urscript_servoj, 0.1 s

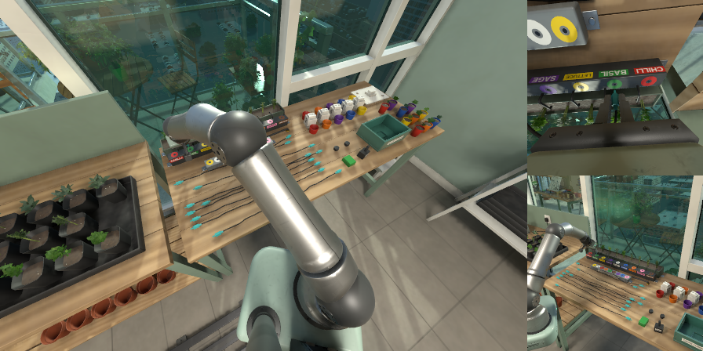R joints -54 49 5 74 -30 28 40, 482 611 97, 43 35 -83, -63 78 0, 13. Torso joints 470. Base. Head 11 56. Camera 2 164 669, 55 11 -83, 20 -98 0
servoj([-0.9443, 0.8496, 0.0867, 1.2893, -0.5159, 0.4809, 0.6971])
rq_move(224)
set_torso([0.470])
set_base([0.000, 0.000, 0.0000])
set_head([0.2001, 0.9767])

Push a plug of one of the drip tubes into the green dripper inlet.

servoj([-0.9510, 0.8574, 0.0752, 1.3010, -0.5199, 0.4611, 0.7086])
rq_move(254)
set_base([0.000, 0.000, -0.0001])
set_head([0.2027, 0.9763])
